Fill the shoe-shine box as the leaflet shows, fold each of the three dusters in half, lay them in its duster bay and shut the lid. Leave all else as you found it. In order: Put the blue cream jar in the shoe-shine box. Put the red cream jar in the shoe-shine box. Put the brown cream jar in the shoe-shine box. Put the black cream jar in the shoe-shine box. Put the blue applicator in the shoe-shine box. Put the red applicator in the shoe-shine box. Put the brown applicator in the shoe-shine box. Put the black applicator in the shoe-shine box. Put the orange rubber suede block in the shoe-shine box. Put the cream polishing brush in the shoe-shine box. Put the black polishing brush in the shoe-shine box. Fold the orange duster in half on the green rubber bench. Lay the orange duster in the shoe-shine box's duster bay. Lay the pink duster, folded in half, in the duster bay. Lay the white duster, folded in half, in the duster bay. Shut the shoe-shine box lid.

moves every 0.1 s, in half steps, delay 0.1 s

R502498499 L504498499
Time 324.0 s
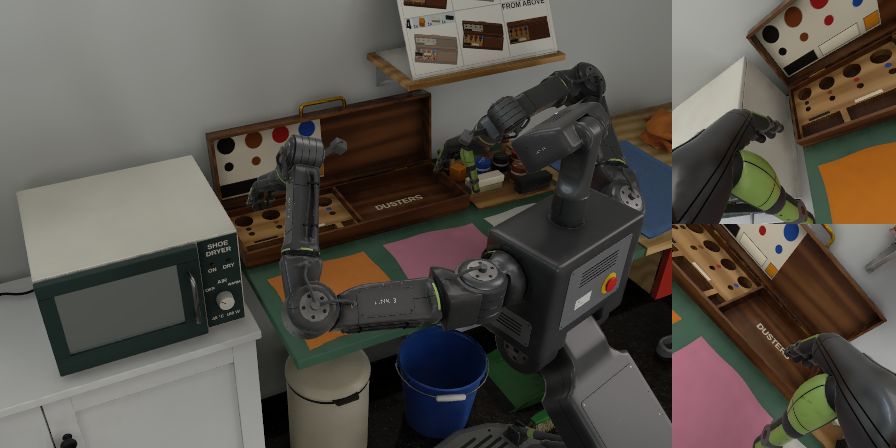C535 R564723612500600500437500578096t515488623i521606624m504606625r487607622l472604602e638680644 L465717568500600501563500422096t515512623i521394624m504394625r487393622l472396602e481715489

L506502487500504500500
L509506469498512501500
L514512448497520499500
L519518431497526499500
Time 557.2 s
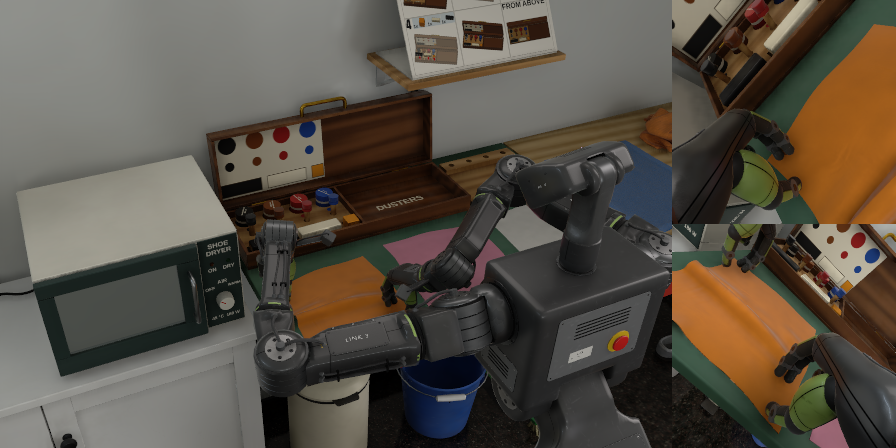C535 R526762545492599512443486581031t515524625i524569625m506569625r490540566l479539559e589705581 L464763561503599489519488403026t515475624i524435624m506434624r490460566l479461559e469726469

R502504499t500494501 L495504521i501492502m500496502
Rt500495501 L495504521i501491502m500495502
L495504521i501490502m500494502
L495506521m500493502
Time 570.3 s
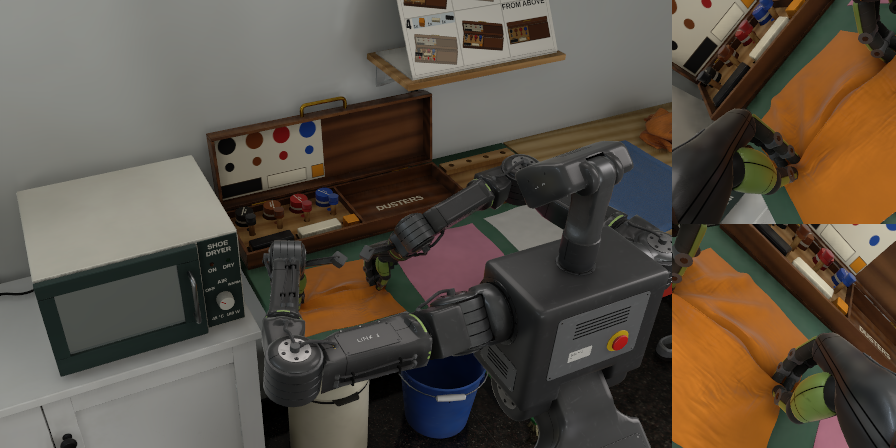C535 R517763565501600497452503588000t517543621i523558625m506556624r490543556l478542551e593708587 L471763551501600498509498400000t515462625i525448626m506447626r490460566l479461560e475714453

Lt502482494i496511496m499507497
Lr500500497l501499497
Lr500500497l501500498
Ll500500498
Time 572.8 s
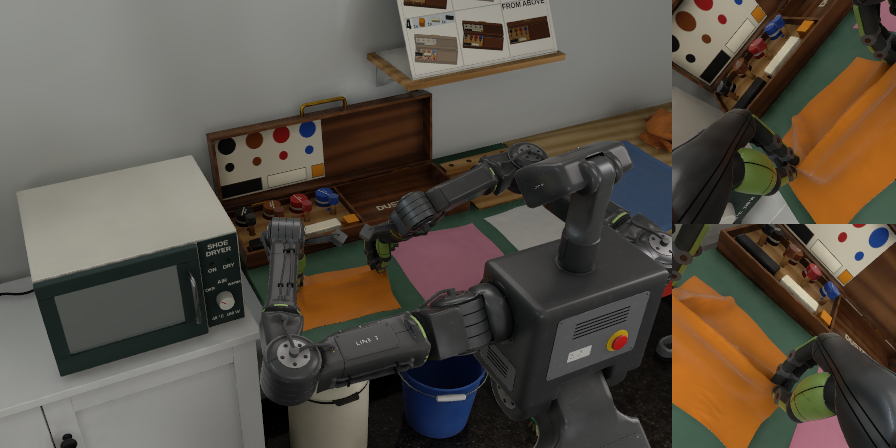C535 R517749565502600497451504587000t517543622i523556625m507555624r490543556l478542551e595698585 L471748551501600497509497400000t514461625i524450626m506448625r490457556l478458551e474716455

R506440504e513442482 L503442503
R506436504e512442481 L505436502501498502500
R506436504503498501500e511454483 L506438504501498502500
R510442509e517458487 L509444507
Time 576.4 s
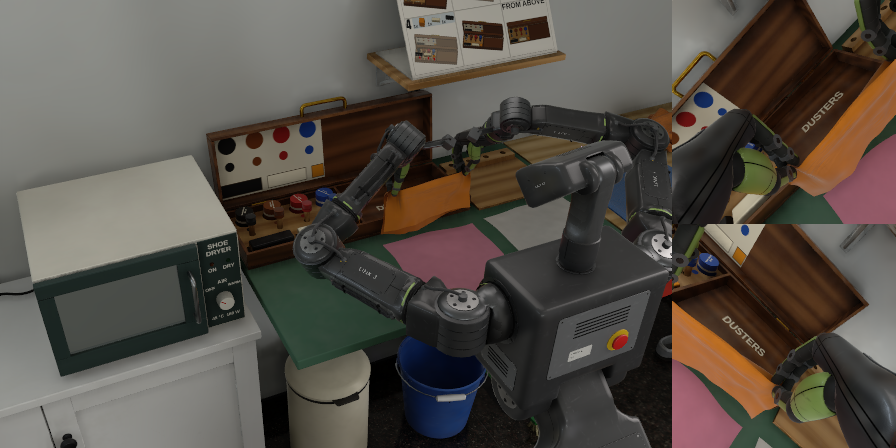C535 R572727630496600505442494581000t517543622i523556625m507555624r490543556l478542551e663696604 L527728611498600507519507402000t514461625i524450626m506448625r490457556l478458551e485719537

hold
hold
R500498500
hold
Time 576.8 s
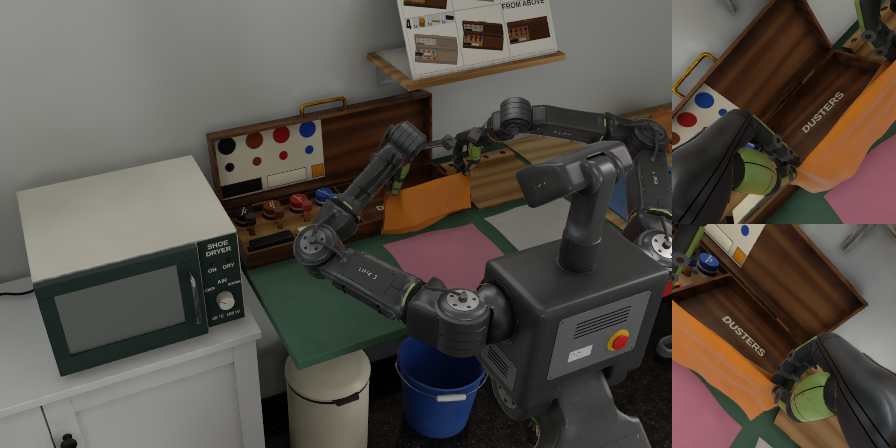C535 R572727630496600505442493581000t517543622i523556625m507555624r490543556l478542551e663696604 L527728611498600507519507402000t514461625i524450626m506448625r490457556l478458551e485719537

L500498496
hold
hold
L499498498
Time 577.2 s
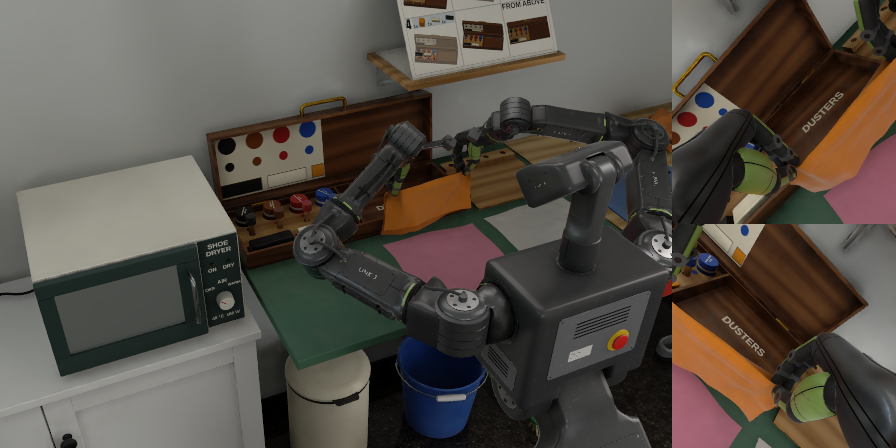C535 R572727630496600505442493581000t517543622i523556625m507555624r490543556l478542551e663696604 L527728611498600507519507402000t514461625i524450626m506448625r490457556l478458551e485719536

hold
hold
hold
hold
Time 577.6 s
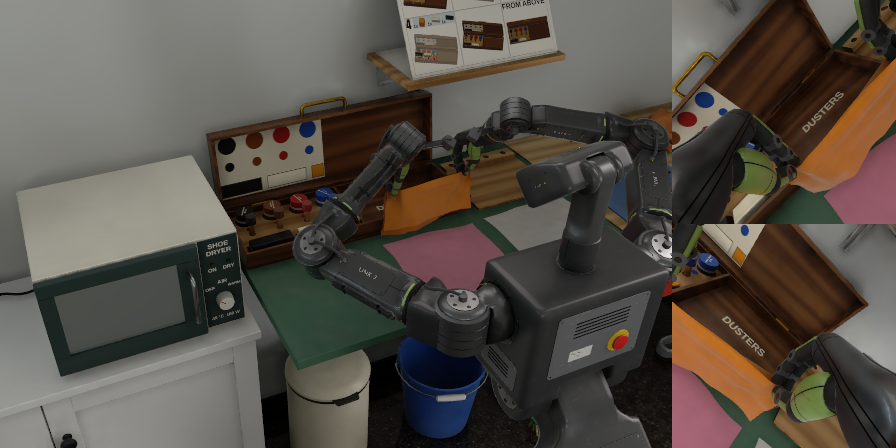C535 R572727630496600505442493581000t517543622i523556625m507555624r490543556l478542551e663696604 L527728611498600507519507402000t514461625i524450626m506448625r490457556l478458551e485719536

hold
hold
hold
R498502505 L498502505
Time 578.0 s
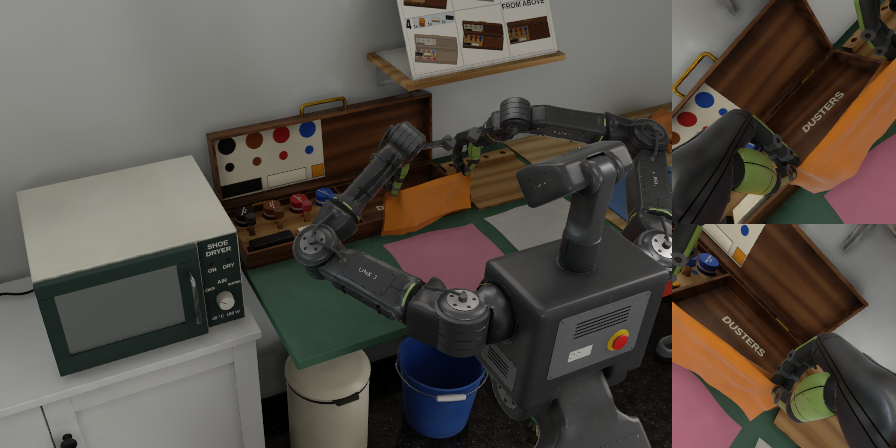C535 R572727630496600505442493581000t517543622i523556625m507555624r490543556l478542551e663696604 L527728611498600507519507402000t514461625i524450626m506448625r490457556l478458551e485719536

R493506515 L493506515
R488512526 L488512526
R486516531503500501500 L485514534502500499500
R485518534 L484516536
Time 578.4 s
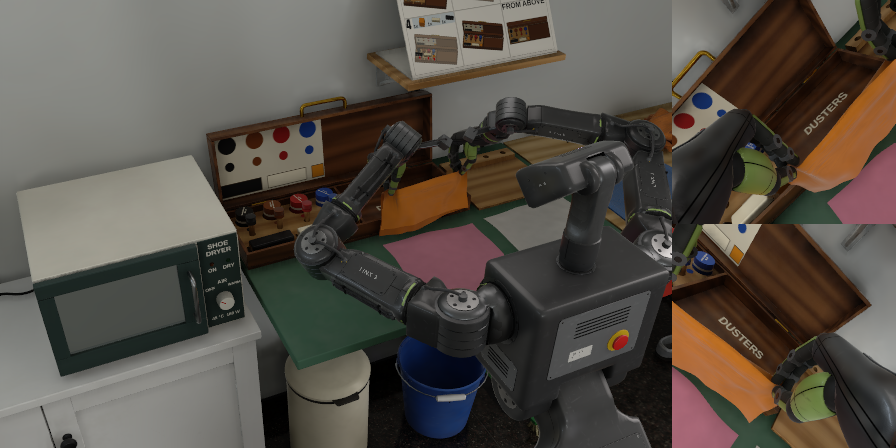C535 R570729634496600505442493581000t517543622i523556625m507555624r490543556l478542551e661698604 L525730615498600507519507402000t514461625i524450626m506448625r490457556l478458551e485720537

R485518534503500501500 L485516534503500501500
R485516534 L485518534
R485518534503500501500 L485518534503500501500
R487518533503500501500 L485518534504500500500e504502505
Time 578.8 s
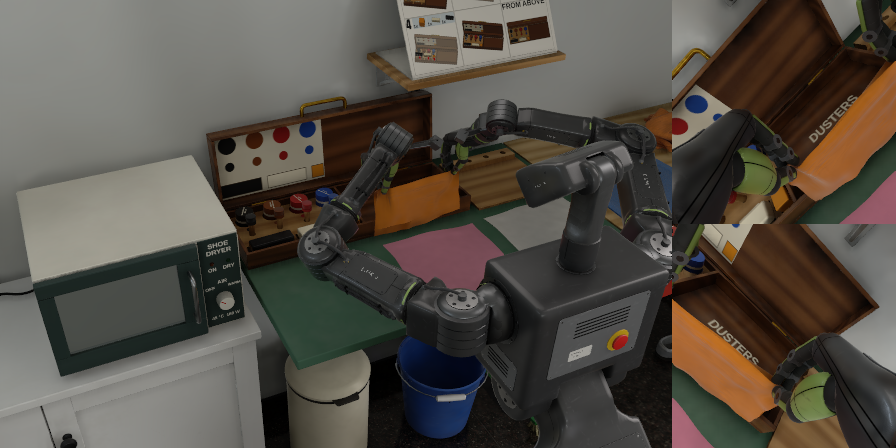C535 R566734642496600507442492581000t517543622i523556625m507555624r490543556l478542551e658700606 L522734623498600508519508402000t514461625i524450626m506448625r490457556l478458551e487722539

R487518533503500501500 L484518532e504502505
R487518533503500501500 L484518532e511510511
R487520533503500503500 L487520533503498501500e514514514
R485518534 L487520533504500500500e511512511
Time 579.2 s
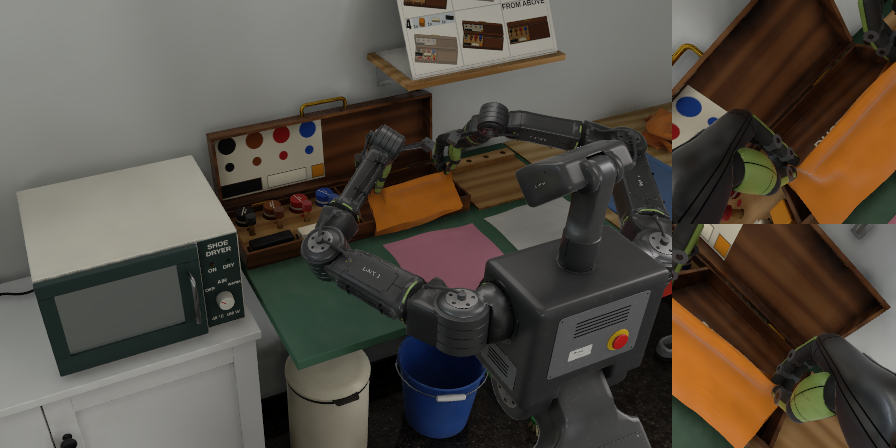C535 R563738649495600508442490581000t517543622i523556625m507555624r490543556l478542551e654703607 L518738631498600510519510402000t514461625i524450626m506448625r490457556l478458551e489723541

R486524531503500501500 L484522532e511512511
R486520531 L484520532503500501500e510506509
R486520531503500501500 L488520530e512508510
R487524528503500501500 L488524530503500501500
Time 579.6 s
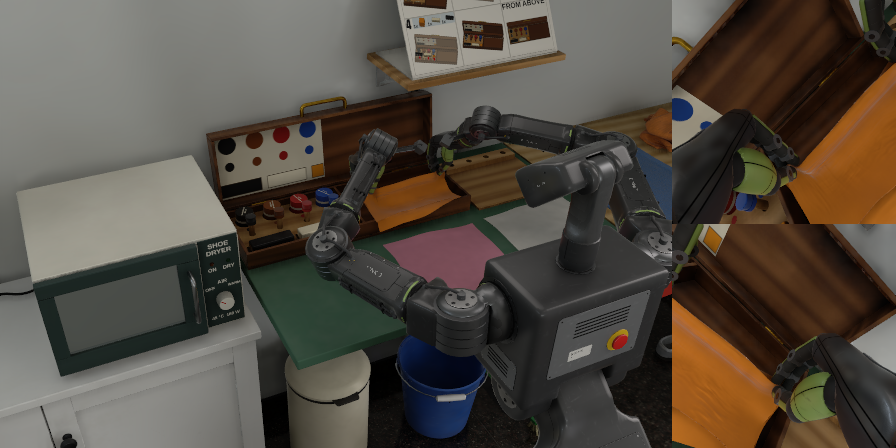C535 R559744658494599509442489581000t517543622i523556625m507555624r490543556l478542551e649707608 L515744639497599511519512402000t514461625i524450626m506448625r490457556l478458551e492725544

R489524528 L487526528
R488528526503500501500 L487528528502500499500
R487526528 L487526528
R488528526 L488528526503500501500
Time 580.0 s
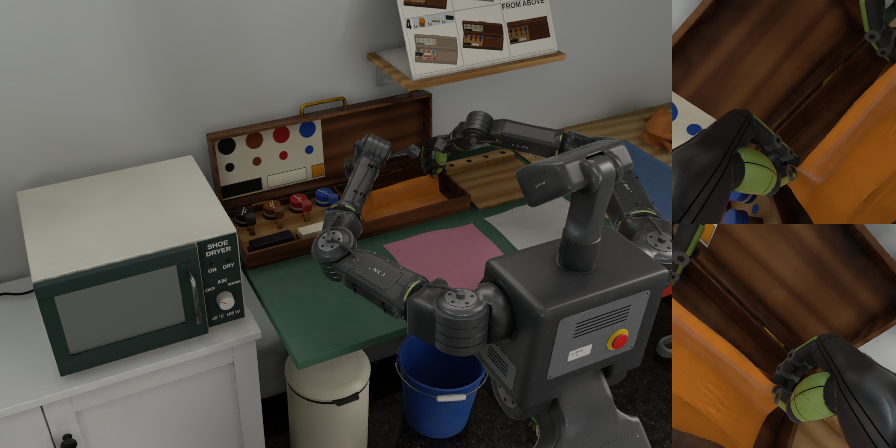C535 R556750664493599510442488581000t517543622i523556625m507555624r490543556l478542551e644711608 L512750646498599512519512403000t514461625i524450626m506448625r490457556l478458551e495728546

R489528528 L488530526503500501500
R488528526503500501500 L488530526
R490528523 L490526525
R492522518 L492520518
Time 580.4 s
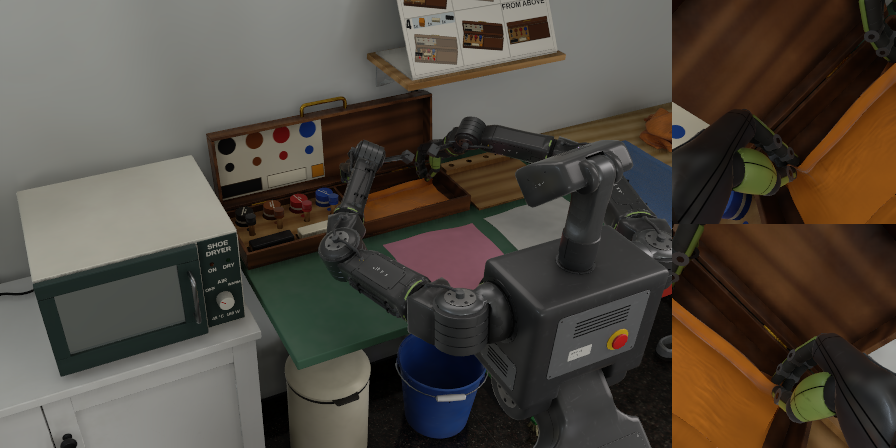C535 R554757670493599511442487581000t517543622i523556625m507555624r490543556l478542551e639715608 L509757652498599513519513403000t514461625i524450626m506448625r490457556l478458551e498730549

R496514512 L494514513
R498504505
L500502500
R501498497 L501498497
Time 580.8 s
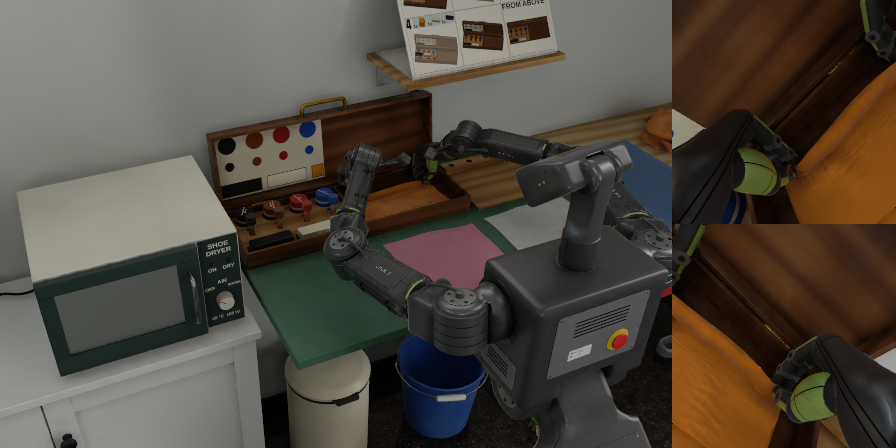C535 R553759672493599511442486581000t517543622i523556625m507555624r490543556l478542551e637716608 L508759654498599513519513403000t514461625i524450626m506448625r490457556l478458551e500730550

hold
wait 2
Rt500505499i500496499m499498499r500500501l500500501 Lt502485495i498507497m499504497r500500501
Rt499496501i500503500m500504500r500500503l501499504 Lt502497498i500497500m500496499r500502503l501502502
R501496497t499486502i500510500m500511501r500498507l501498506 Lt501509499i501486501m500487500r500502506l500501504
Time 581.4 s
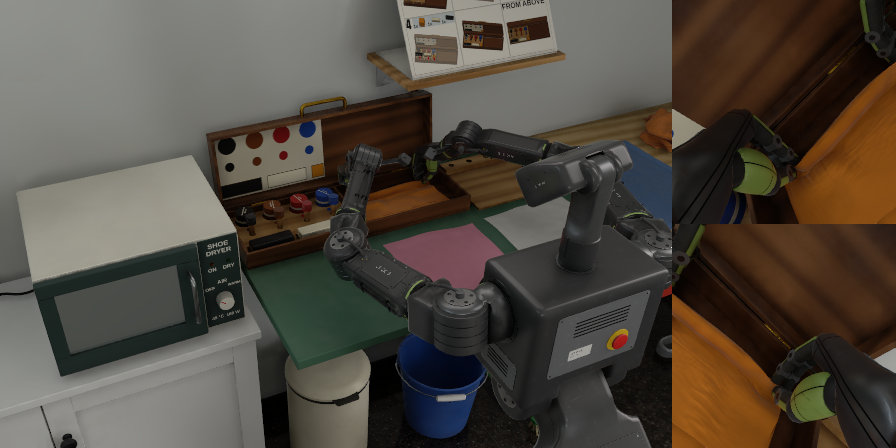C535 R553759672493599511442486581000t516543622i524557625m506556624r490543557l478542552e637716608 L508759654498599513519513403000t514461625i524450625m506447625r490458557l478459552e500731550

Rt499482502i500512500m500513501r500498508l501498506 Lt501514499i500481500m500484500r500502509l500502505
Rr500498506l500499502 L501496497t501515500i500483499m500487501
Rl500500502 Lt500508500i499491499m500489501l500500502
Rm500503500r500500502l500500502 Lm500491502l501500502
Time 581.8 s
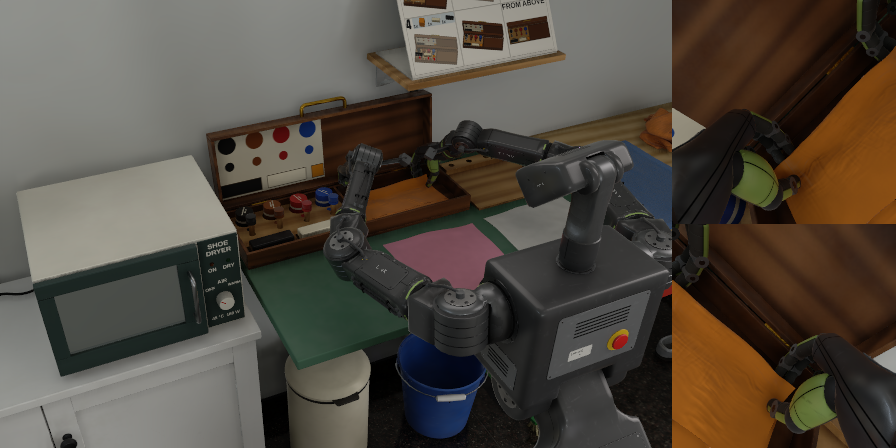C535 R553758672493599511442486581028t515526624i524568625m506568625r490540565l478540557e637716608 L509759654497599513519514403027t515475624i524432625m506436624r490460565l478461557e500731550

Rm500501500r500500501 Lm500491502
Ll500500502
Lm501491502l500500502
R501496497 L500496500
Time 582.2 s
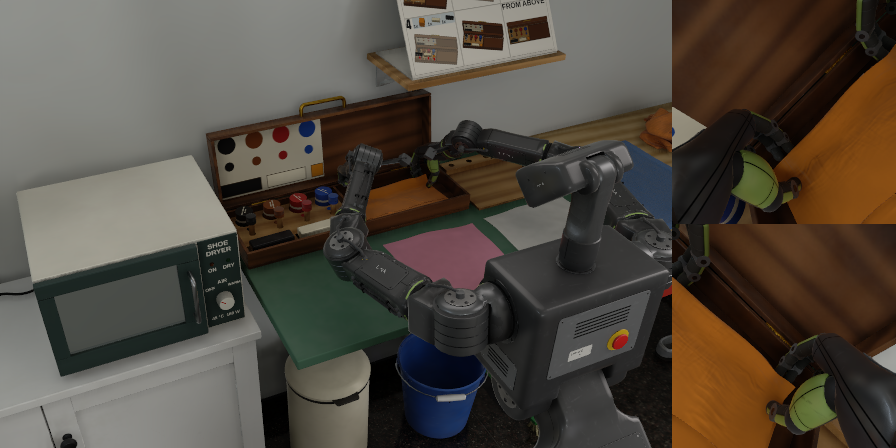C535 R553759672493599511442486581030t515525624i524569625m506569625r490540566l478540559e637716608 L508759654497599513519514403029t515476624i524431625m506432625r490460566l478461559e500731550

hold
L502494499
R501496497
L502494499
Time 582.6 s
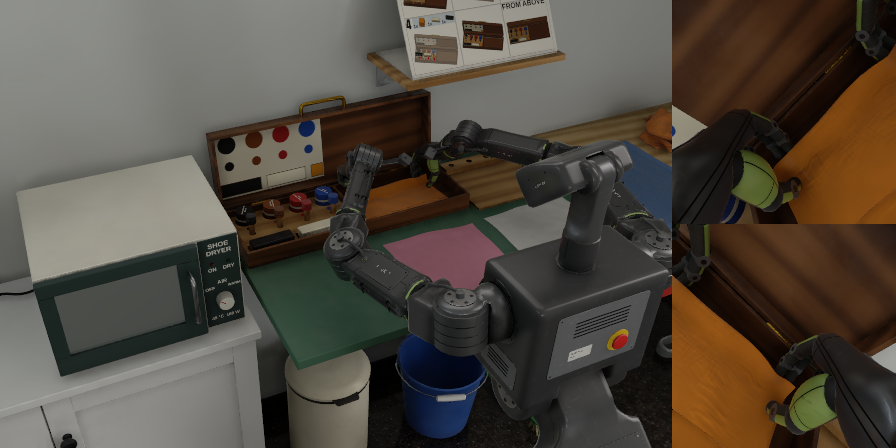C535 R553758672493599511442486581030t515525624i524569625m506569625r490540566l478540559e637716608 L509759654497599513519514403031t515476624i524431625m507429626r490460566l478461560e500731550

Lm500497500
hold
Lm499499500
hold
Lm499500500
Lm500501500
